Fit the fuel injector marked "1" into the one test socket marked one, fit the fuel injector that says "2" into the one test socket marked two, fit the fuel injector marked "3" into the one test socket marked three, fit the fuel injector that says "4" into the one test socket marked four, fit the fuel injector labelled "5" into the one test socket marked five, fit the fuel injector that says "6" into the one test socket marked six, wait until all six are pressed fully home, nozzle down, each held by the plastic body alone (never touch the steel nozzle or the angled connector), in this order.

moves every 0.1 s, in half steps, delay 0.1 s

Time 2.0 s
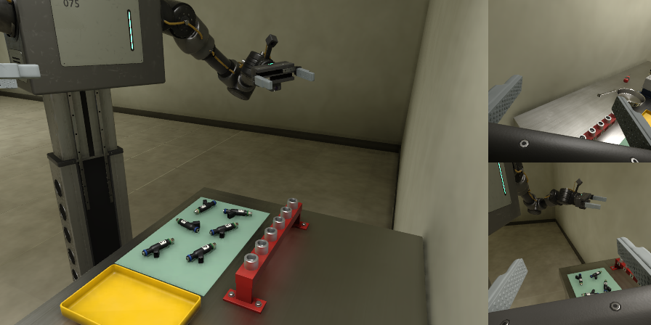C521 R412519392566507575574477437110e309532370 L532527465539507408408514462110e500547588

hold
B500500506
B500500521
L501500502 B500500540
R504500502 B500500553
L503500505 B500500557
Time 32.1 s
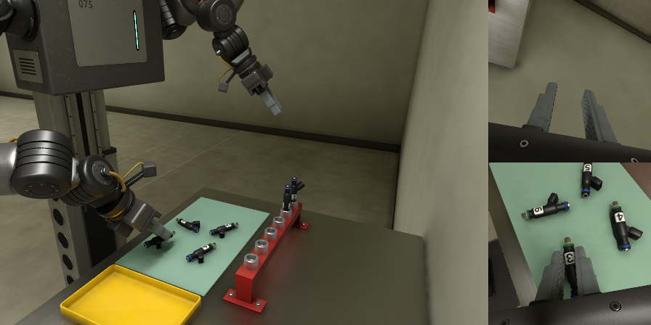C521 R461600404545578544577492436014e371552364 L526550480561579499514491599031e511445502

R532460498467476501500e582428461
R536462500465476502500e586428471
R539466500465476502500e590430480
R542468501466476499500e593424488
R542472501466476499500e589422493
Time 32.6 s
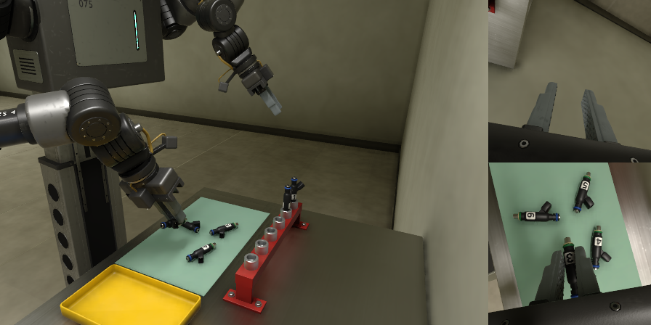C521 R469591404537589528588477458014e391536357 L526550480561579499514491599031e511445502

R544474501467476501500e592422503
R546476500465476502500e595418513
R546478500465478502500e591422521
R546480500467478501500e586420527
R547480502467476501500e583420533
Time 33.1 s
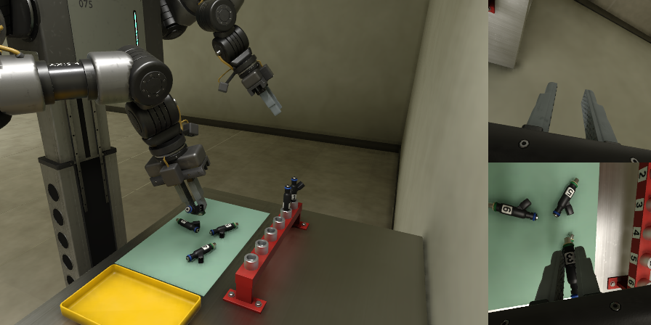C521 R481585405533594508594468485014e414516358 L526550480561579499514491599031e511445502

R549482501466476499500e581416542
R548484499466476499500e576422548
R548486499466476499500e571436558
R547488502465476502500e567448561
R549488501467476501500e562458564
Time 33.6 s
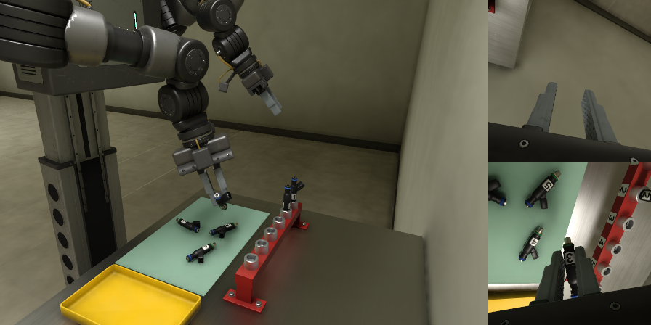C521 R491581404534594489594467511014e433497369 L526550480561579499514491599031e511446502

R550488500467476501500e558460567 Le492496496
R550490500466478499500e555460571
R552488501466478499500e551470572
R549498501466476499500
R550498500467476501500
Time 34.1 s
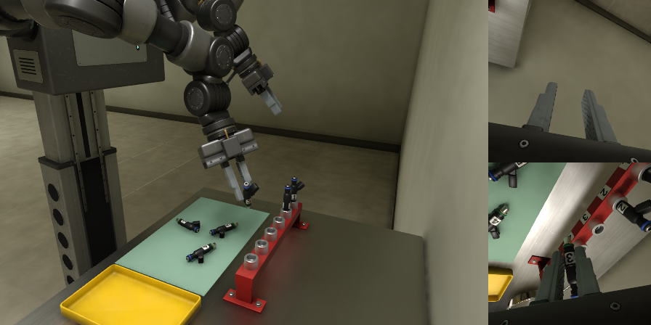C521 R504579405537588470589475539014e447487386 L526550480561579499514491599031e510445501

R550502500464476500500
R549504501466476499500
R543508503468476500500
R534510501471480500500
R522512500476484500500
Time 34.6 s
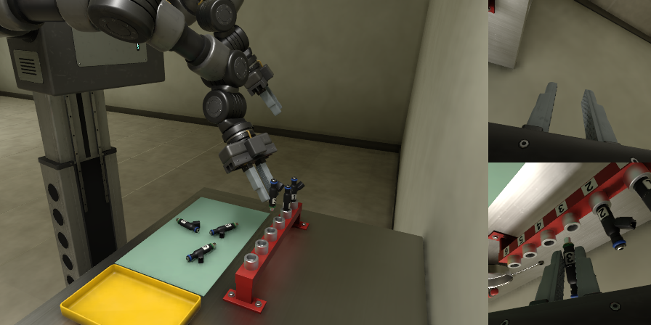C521 R518579405546575453577492563014e455489400 L526550480561579499514491599031e510445501

R512512499484490498500e506524513
R503508501493494500500
hold
hold
hold
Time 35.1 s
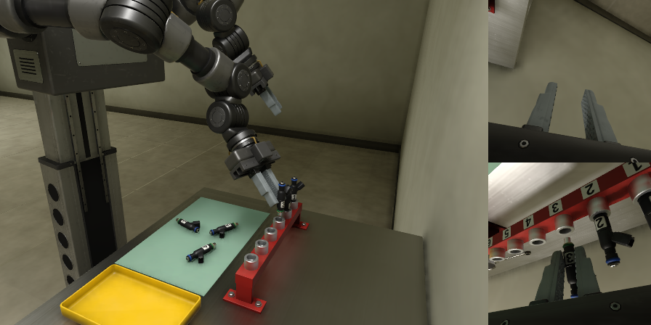C521 R521582405551569448571500570014e456493405 L526550480561579499514491599031e510445501

hold
R498508501500502500500
R497518499
R497524499
R500522500
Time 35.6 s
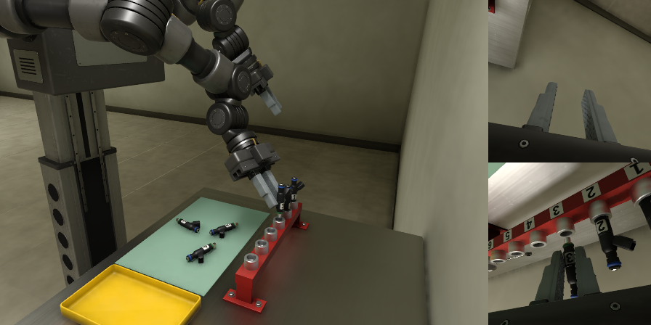C521 R520582405550569448572500570014e456495405 L526550480561579499514491599031e510445501

R501520502
R498522501
R498526501
R500528500505500504500
R500530500
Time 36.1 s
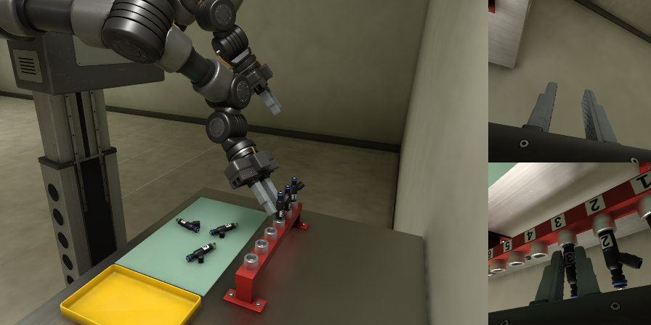C521 R520587405551568447572500569014e456498406 L526550481561579499514491599031e510445501

R500536500506500506500
hold
R498528501
hold
hold
R500518500502500503500
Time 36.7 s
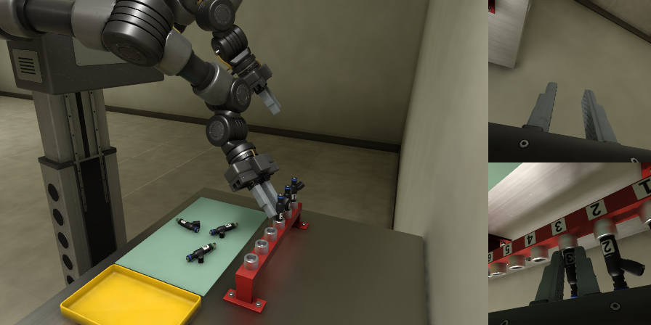C521 R520588405551567447572500569014e457500407 L525550481561579498514491599031e510445501

R500510500501500502500
R500502500501500502500
R500498500
hold
R500500500500500500517
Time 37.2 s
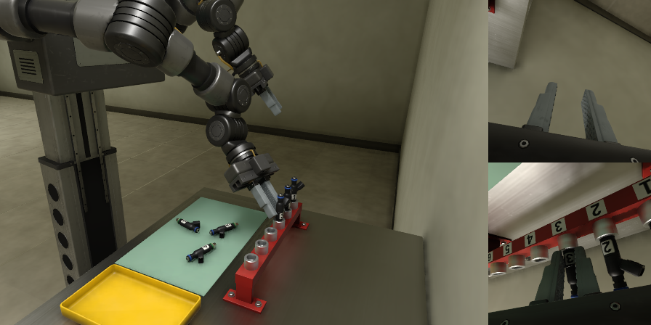C521 R521588405551567446572500569014e457499407 L526550480561579499514491599031e510445501

hold
hold
hold
hold
hold
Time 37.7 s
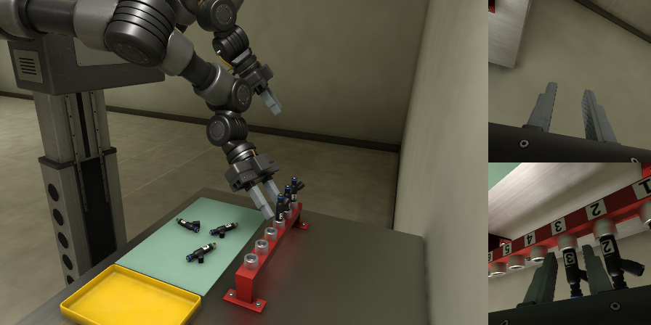C521 R521588405551567446572500569031e457499407 L526550480561579499514491599031e510445501

R490488509
R482478517
R481476518506504501500
R482482512512508499500
R480486509521514498500
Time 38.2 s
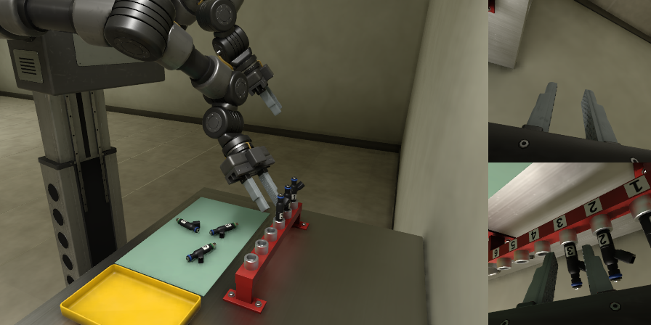C521 R518585408550569447573499568031e457497407 L526550480561579499514491599031e510445501

R477488506526518499500
R473490503532522500500
R472492502533522499500e481480455
R470496499534522501500e480474453
R471498496534522501500e478478450
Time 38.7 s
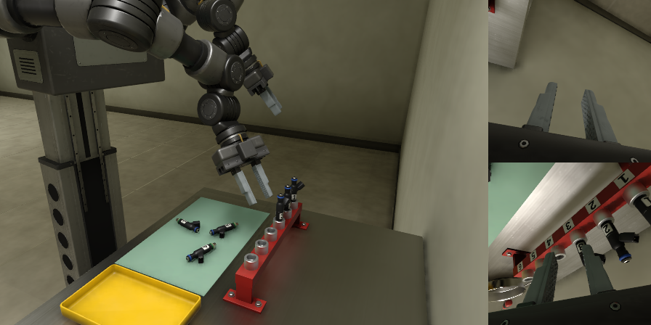C521 R511582409543580458583483553031e454493398 L526550480561579499514491599031e510445501

R471498496536524500500
R471500496536524500500
R471502493536524500500
R470504491533524499500
R470504491533522499500
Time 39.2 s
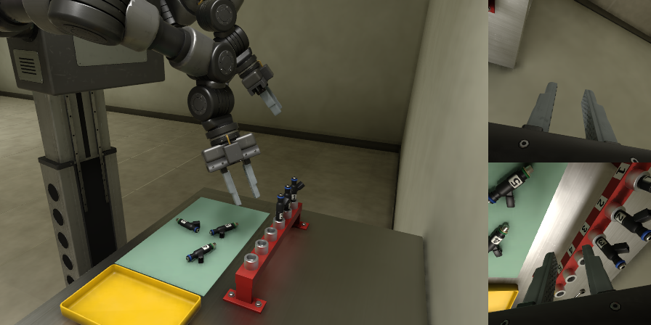C521 R504582408536590476592471528031e446490384 L526550480561579499514491599031e510445501

R473504492536522500500
R473504492536524500500
R472506490536524500500
R472506490533522499500
R472506490535522498500e438536448
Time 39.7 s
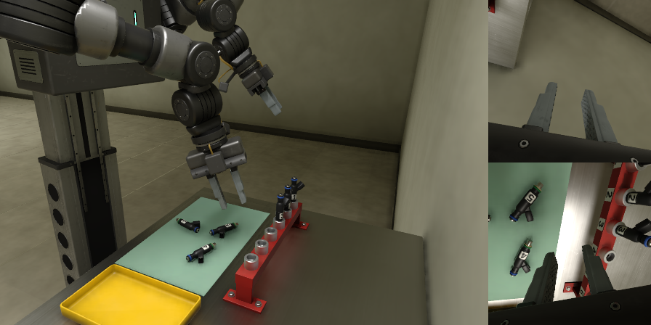C521 R497583405533594496594467499031e435494370 L526550480561579499514491599031e510445501

R473508492536524500500e435542450
R473510489536524500500e437538456
R473510489533522499500
R474510491533522499500
R474512491535522498500
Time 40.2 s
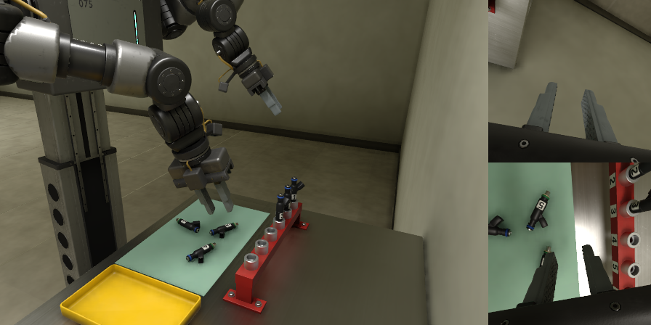C521 R490585403535592517591471471031e420502358 L526550480561579499514491599031e510445501

R474512491536524500500
R474514491536524500500
R477516491535524498500
R480520492535524498500
R483522492535522498500
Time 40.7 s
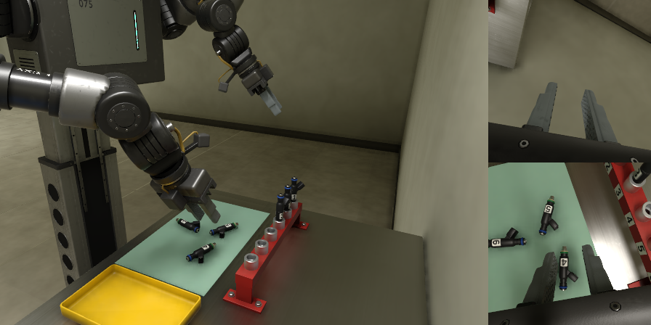C521 R485589400541584536583483446031e404511351 L526550480561579499514491599031e510445501

R487520495533522499500
R491520497529520500500
R494516499523516499500
R498512501516510499500
hold
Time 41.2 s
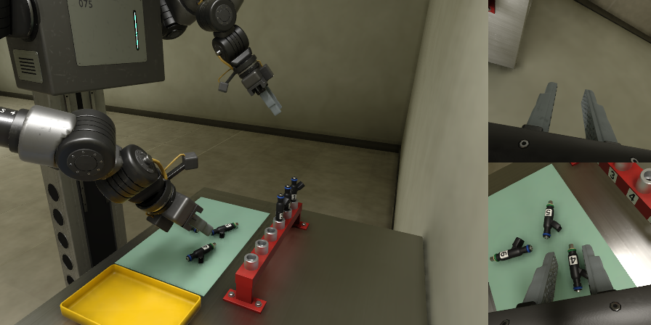C521 R482594399548573549572498431031e393520350 L526550480561579499514491599031e510445501

hold
hold
hold
R501522502
R505542504
R504554507
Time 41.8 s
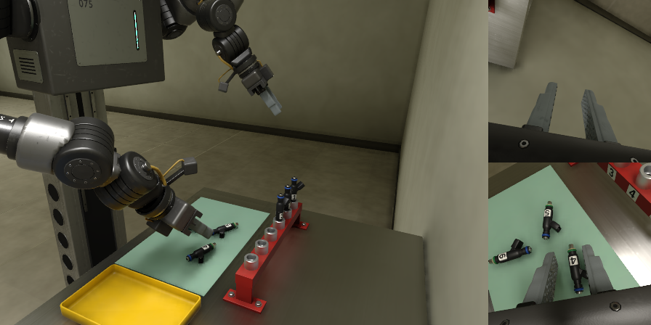C521 R482596399549572549572500430031e392522350 L526550480561579499514491599031e510445501

R506546506500502500500
R503534505
R502524503
hold
hold
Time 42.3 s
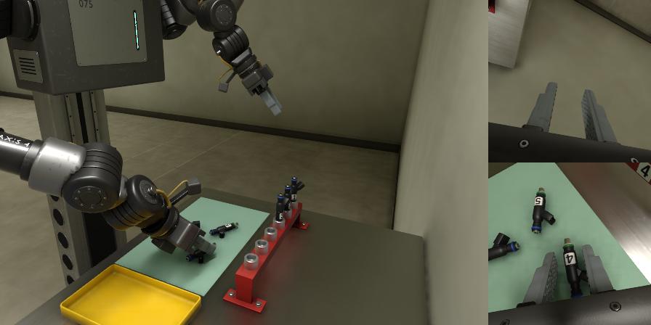C521 R483605401549572549571500430031e394528354 L526550480561579499514491599031e510445501

hold
R500500500500500500469
hold
hold
hold
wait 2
